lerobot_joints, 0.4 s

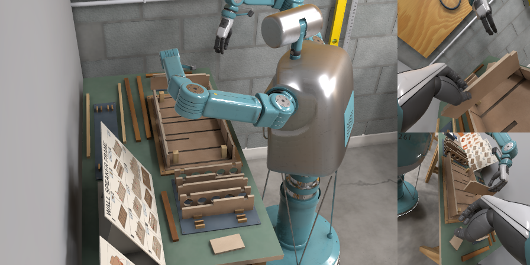R joints 130 59 -100 106 123 -73 -37, 467 -222 191, 4 -12 -99, 14 98 -12, 20, tips 15 29 124, 21 64 126, 4 65 125. L joints 124 41 -104 98 113 -37 -8, 569 69 185, 12 -22 -97, -49 83 -25, 3, tips 15 -39 124, 20 -56 125, 4 -56 125. Torso joints 220. Base. Camera -214 1570 1197, 32 -72 -61, -91 -41 1
{"right_j1.pos": 129.7, "right_j2.pos": 59.1, "right_j3.pos": -99.8, "right_j4.pos": 106.1, "right_j5.pos": 122.7, "right_j6.pos": -73.1, "right_j7.pos": -37.0, "right_grip.pos": 21, "right_thumb_x.pos": 15.2, "right_thumb_y.pos": 29.3, "right_thumb_z.pos": 124.3, "right_index_x.pos": 20.7, "right_index_y.pos": 64.3, "right_index_z.pos": 125.5, "right_middle_x.pos": 4.1, "right_middle_y.pos": 64.5, "right_middle_z.pos": 124.9, "left_j1.pos": 123.6, "left_j2.pos": 41.0, "left_j3.pos": -104.0, "left_j4.pos": 98.1, "left_j5.pos": 112.7, "left_j6.pos": -37.4, "left_j7.pos": -7.7, "left_grip.pos": 3, "left_thumb_x.pos": 15.0, "left_thumb_y.pos": -38.7, "left_thumb_z.pos": 124.0, "left_index_x.pos": 19.8, "left_index_y.pos": -56.2, "left_index_z.pos": 125.3, "left_middle_x.pos": 4.1, "left_middle_y.pos": -56.3, "left_middle_z.pos": 124.9, "t1.pos": 220.3, "forward.pos": 0.0, "left.pos": 0.0, "turn_left.pos": 0.0}

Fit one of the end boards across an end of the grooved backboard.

{"right_j1.pos": 127.2, "right_j2.pos": 43.0, "right_j3.pos": -97.4, "right_j4.pos": 93.7, "right_j5.pos": 126.7, "right_j6.pos": -78.8, "right_j7.pos": -49.9, "right_grip.pos": 21, "right_thumb_x.pos": 14.8, "right_thumb_y.pos": 29.5, "right_thumb_z.pos": 123.8, "right_index_x.pos": 20.6, "right_index_y.pos": 64.3, "right_index_z.pos": 125.5, "right_middle_x.pos": 4.1, "right_middle_y.pos": 64.1, "right_middle_z.pos": 125.2, "left_j1.pos": 123.4, "left_j2.pos": 26.0, "left_j3.pos": -107.6, "left_j4.pos": 88.4, "left_j5.pos": 107.5, "left_j6.pos": -27.9, "left_j7.pos": 3.4, "left_grip.pos": 0, "left_thumb_x.pos": 18.5, "left_thumb_y.pos": -71.7, "left_thumb_z.pos": 107.0, "left_index_x.pos": 19.8, "left_index_y.pos": -33.1, "left_index_z.pos": 113.5, "left_middle_x.pos": 4.8, "left_middle_y.pos": -44.8, "left_middle_z.pos": 119.2, "t1.pos": 218.9, "forward.pos": -0.3, "left.pos": -0.1, "turn_left.pos": 0.0}
